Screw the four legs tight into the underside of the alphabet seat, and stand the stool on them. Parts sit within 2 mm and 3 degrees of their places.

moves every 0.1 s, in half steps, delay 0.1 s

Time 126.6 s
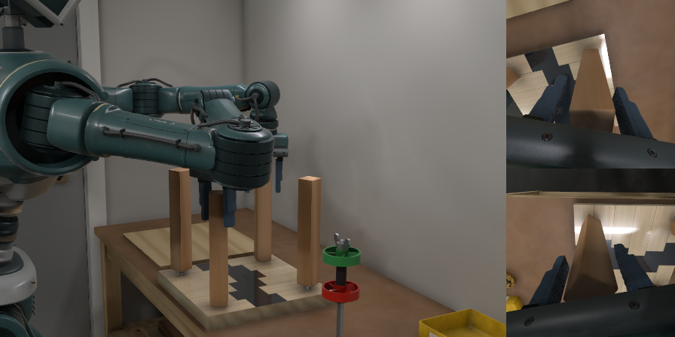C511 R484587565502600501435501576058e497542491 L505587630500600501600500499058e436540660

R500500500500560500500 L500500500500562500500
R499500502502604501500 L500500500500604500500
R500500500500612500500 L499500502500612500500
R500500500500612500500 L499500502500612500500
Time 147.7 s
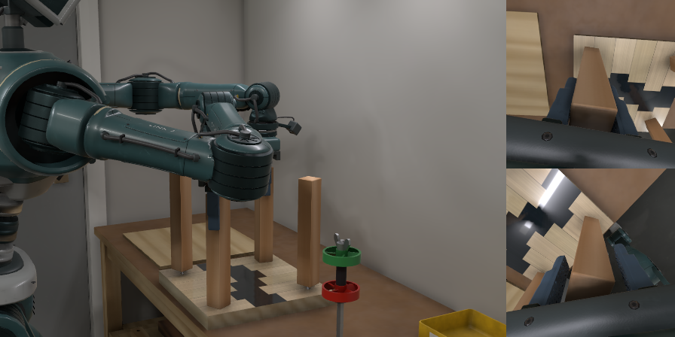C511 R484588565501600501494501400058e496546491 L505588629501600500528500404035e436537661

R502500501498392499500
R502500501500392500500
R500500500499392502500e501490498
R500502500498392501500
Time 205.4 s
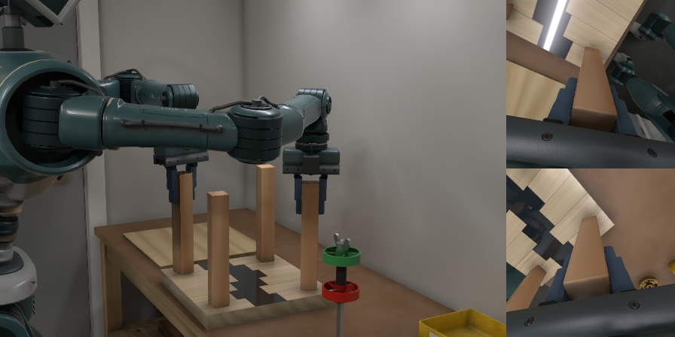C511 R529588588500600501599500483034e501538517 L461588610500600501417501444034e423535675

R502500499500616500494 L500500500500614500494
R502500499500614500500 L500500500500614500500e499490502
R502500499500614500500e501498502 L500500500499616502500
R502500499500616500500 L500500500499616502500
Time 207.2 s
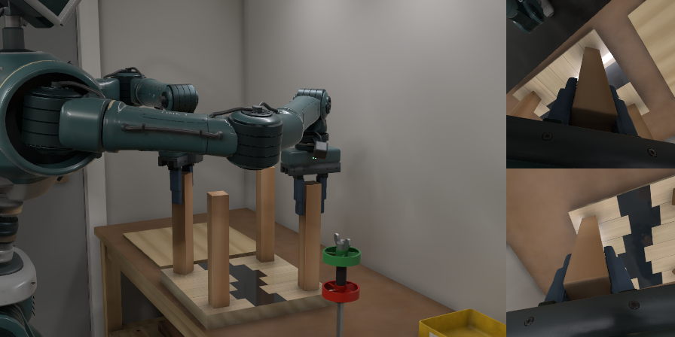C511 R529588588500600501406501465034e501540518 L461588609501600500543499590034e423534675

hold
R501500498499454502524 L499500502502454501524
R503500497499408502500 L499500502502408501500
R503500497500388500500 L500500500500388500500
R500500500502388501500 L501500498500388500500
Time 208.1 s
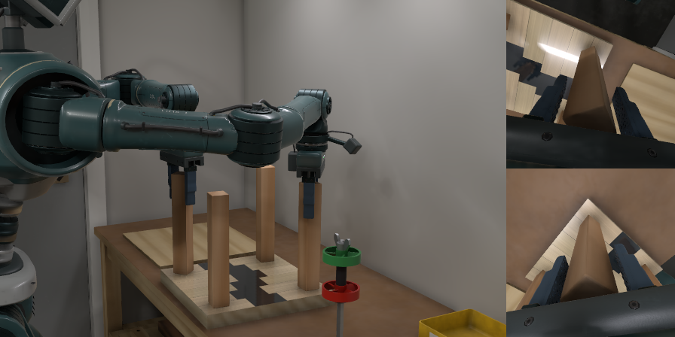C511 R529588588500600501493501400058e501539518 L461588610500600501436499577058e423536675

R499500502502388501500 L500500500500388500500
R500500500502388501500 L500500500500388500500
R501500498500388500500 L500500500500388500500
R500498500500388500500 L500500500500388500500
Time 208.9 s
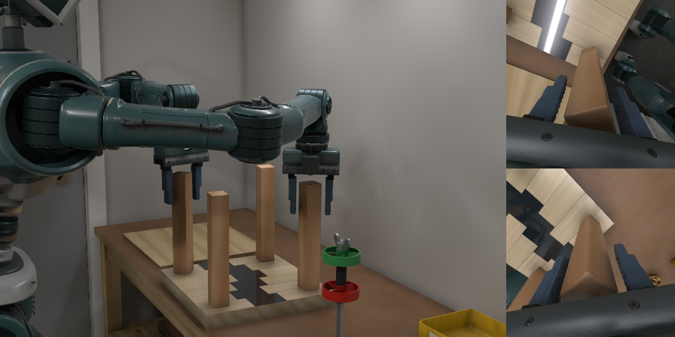C511 R529588588500600501599500489058e501538518 L461588610500600501421500439058e423536675

R500498500502388501500 L500500500501388498500
R500500500500388500500 L500500500500388500500
R500500500500388500500 L500500500500388500500
R500500500500388500500 L500500500500388500500
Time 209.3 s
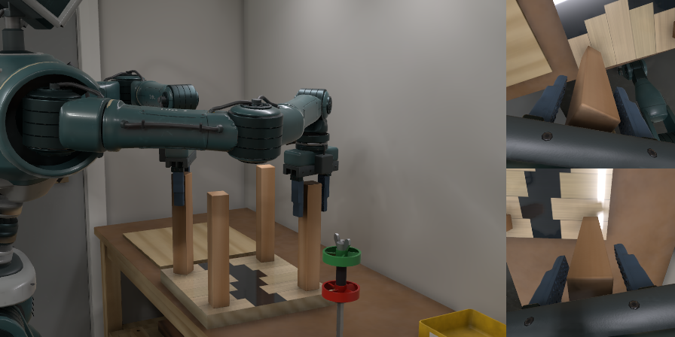C511 R529588588500600501569499572058e501538517 L461588610500600501501501400058e423536675

R500500500500388500500 L500500500500388500500
R500500500500388500500 L500500500500388500500
R500500500500388500500 L500500500500388500500
R500500500502402501472 L500500500500402500472
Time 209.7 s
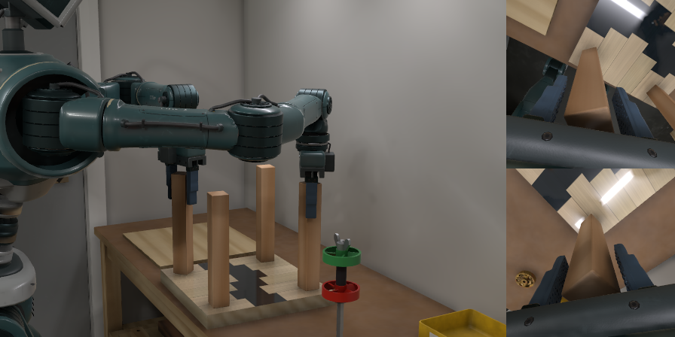C511 R529588588500600501495499600058e501537518 L461588610500600501573500432058e423537675

R500500500500478500500 L500500500500478500500e500494500
R500502500500560500500 L500500500500560500500
R500502500500604500500 L500500500500604500500
R501502498500612500500 L500502500500612500500
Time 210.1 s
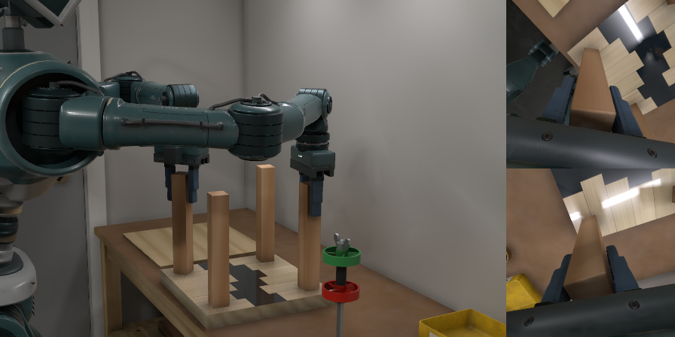C511 R529588588500600501475499597037e501537518 L461588610500600500585500447038e423537675

R501502498500614500500 L500502500500612500500
R501502498500614500500 L500502500500612500500
R501502498500612500494 L499502502500614500494
R500502500500612500500 L499502502500614500500
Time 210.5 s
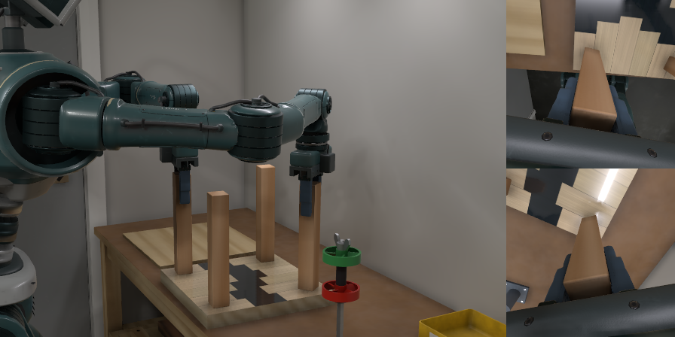C511 R529588588500600501554499584034e501538517 L461588609500600501520500402034e423537675

R500502500500614500500 L499502502500612500500
R500502500500614500500 L499502502500612500500
R502502501500612500500e500498500 L499502502500612500500
R502502501500612500500 L499502502500612500500
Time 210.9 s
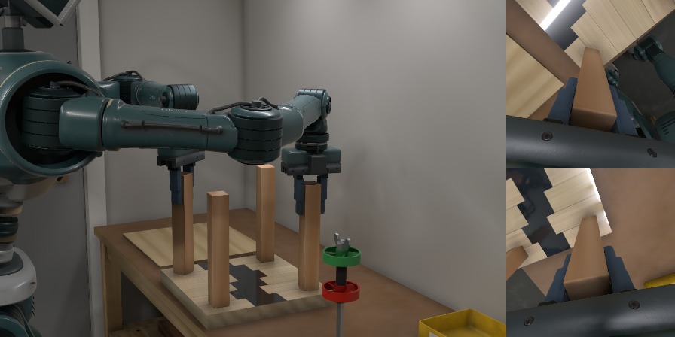C511 R529588588500600501598499518034e501538517 L461588609500600501442501419034e423537675

R502502501500612500500 L499502502500612500500
R502502501500612500500 L499502502500614500500
R502502501500614500500 L499502502500614500500
R502502499500614500500 L499502502500612500500
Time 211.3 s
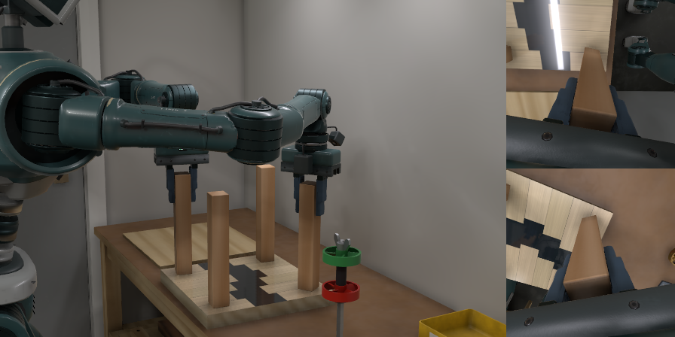C511 R529588588500600501581500441034e501539517 L461588609500600501401501487034e423536675

R502502499500612500500 L501502502500612500500
R504502499500612500500 L501502502500612500500
R504502499499614502500 L501502502500612500500
R502502499499614502500 L501502502500612500500
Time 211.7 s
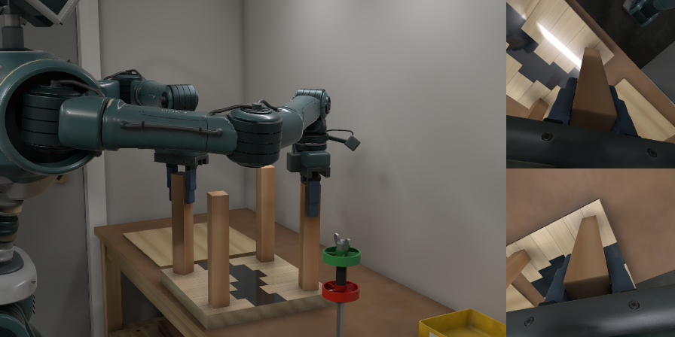C511 R529588588500600501512501401034e501540518 L461588609501600501423500563034e423536675

R502502499500614500500 L501502502500612500500
R502502499499612502500 L501502502500612500500e500490500
R502502499499612502500e500500500 L501502502500612500500
R503502497499606502500 L502502501500606500500
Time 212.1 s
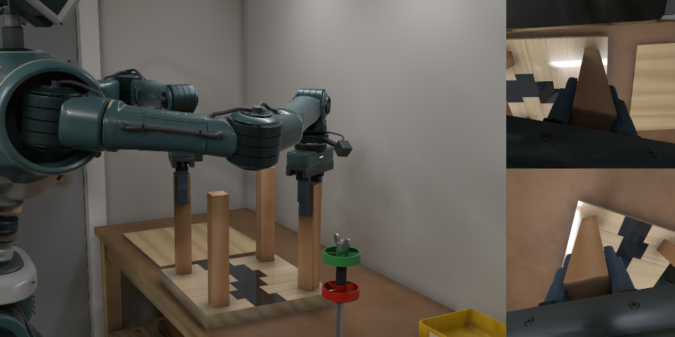C511 R529588588500600501436501423034e501541518 L461588609501600501493500600034e423535675

R503502497499568502500 L502502501502568501500
R503502497500526500500 L502502501502526501500
hold
hold
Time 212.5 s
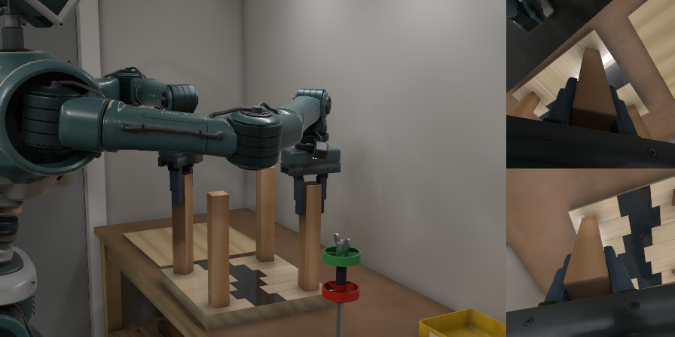C511 R529588588500600501407501464034e501541518 L461588610500600501542499591034e423534675

R500500500
hold
hold
hold
R500500500500500500500
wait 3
R500500500500500500524 L502502501500500500524
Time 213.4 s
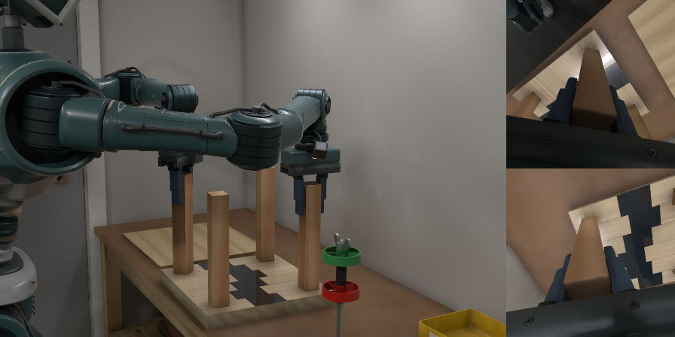C511 R529588588500600501407501465034e501541518 L461588610500600501542499591034e423534675

hold
hold
hold
hold
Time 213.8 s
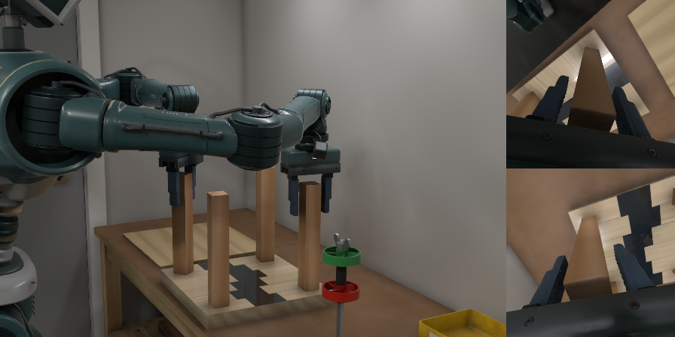C511 R529588588500600501406501465058e501541518 L461589610500600500543499591058e423534675

R501500498500472500500 L500498500500472500500
R503502497499430502500 L500500500500430500500
R503502497499402502500 L500500500500402500500
R500502500500394500500 L500500500500394500500
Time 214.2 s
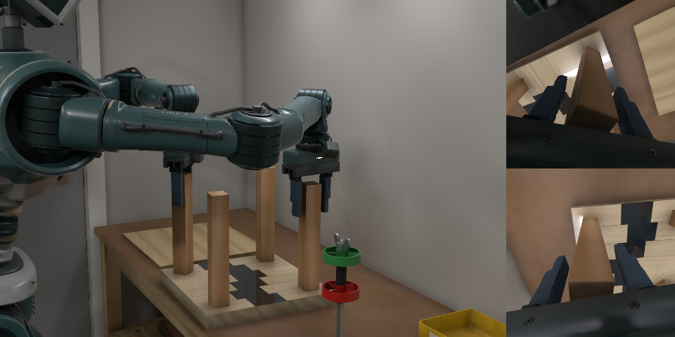C511 R529588588500600501423500437058e501540518 L461589610500600501511499599058e423534675

R500500500502392501500 L500500500500392500500
R500500500502392501500 L500500500500392500500
R500500500500392500500 L500500500500392500500
R499500502501392498500 L500500500500392500500
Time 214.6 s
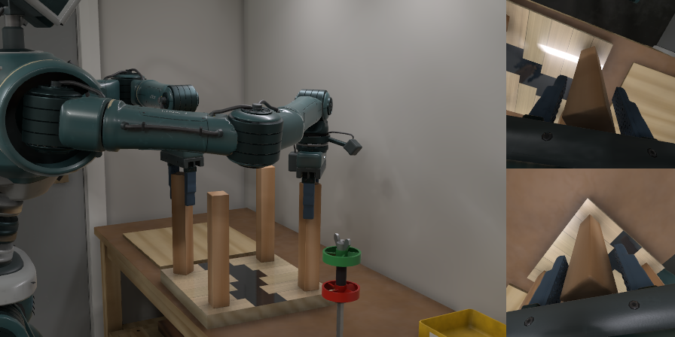C511 R529588588500600501490501401058e501540518 L461589610500600501438500579058e423535675

R499500502500392500500 L500500500500392500500e500498500
R500500500500392500500 L500500500500392500500
R500500500502392501500 L500500500500392500500
R500500500502392501500 L500500500500392500500
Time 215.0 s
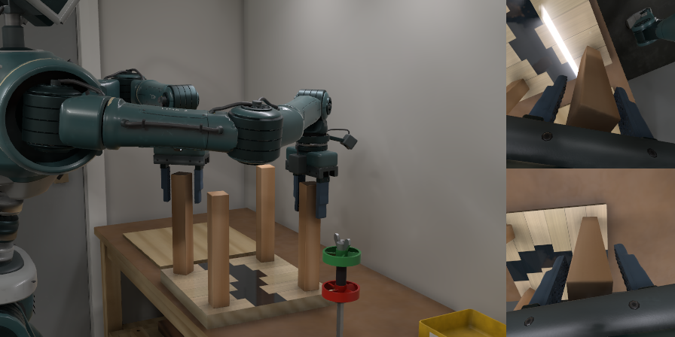C511 R529588588500600501563500423058e501538518 L461589610500600501401500512058e423535675

R500500500500392500500 L500500500502392501500
R500500500500392500500 L500500500502392501500
R500500500500392500500 L500500500501392498500e500498500
R500500500500392500500 L500500500501392498500
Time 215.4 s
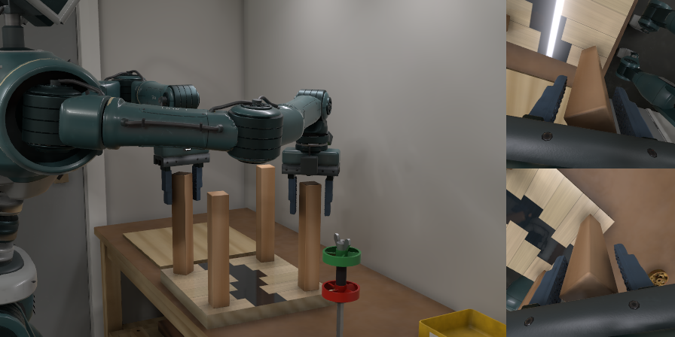C511 R529588588500600501599500490058e501538518 L461589610500600501422501438058e423536675

R500500500502392501500 L498500499500392500500
R500500500502392501500 L500500500500392500500
R501500498500392500500 L500500500500392500500
R500500500500392500500 L500500500500392500500
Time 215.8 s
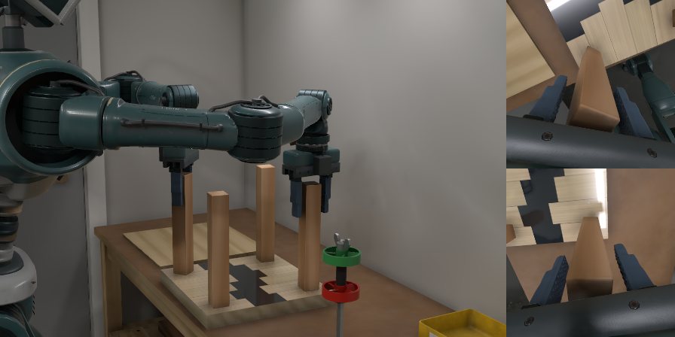C511 R529588588500600501577499563058e501538517 L461589610500600501488501401058e423537675

R500500500500392500500 L500500500500392500500
R500500500500392500500 L500500500500392500500e500496500
R500500500500392500500 L500500500500392500500
R500500500502392501500 L500500500500392500500
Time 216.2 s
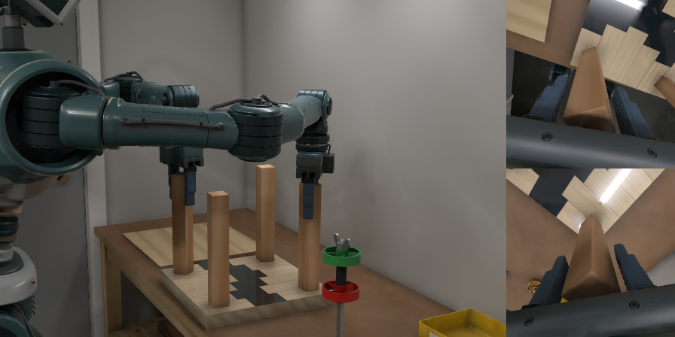C511 R529588588500600501520499598058e501537517 L461589610500600501554501416058e423537675

R500500500502420501500 L500500500502418501500
R500500500500462500500 L500500500502462501500
hold
R500500500500500500472 L500500500500500500472
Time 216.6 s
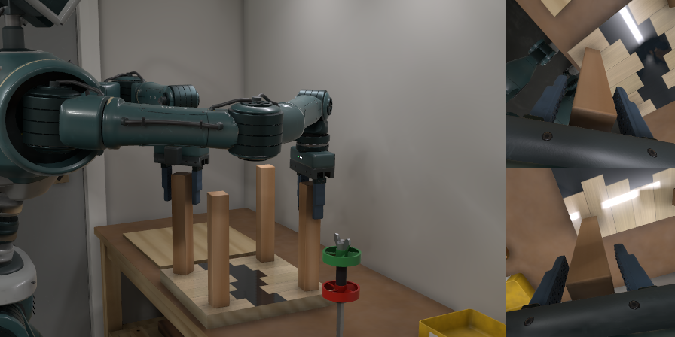C511 R529588588500600501464499593058e501537517 L461589610500600501591501458058e423537675

R500500500500500500500
hold
R500500500
hold
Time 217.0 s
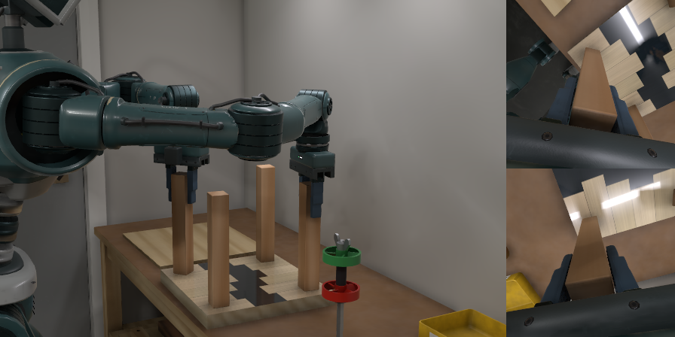C511 R529588588500600501464499593036e501537517 L461589609500600501591501458034e423537675

L499500502500500500500
hold
R501500498500528500494 L499500502500526500494
R501500498500570500500 L500500500500570500500
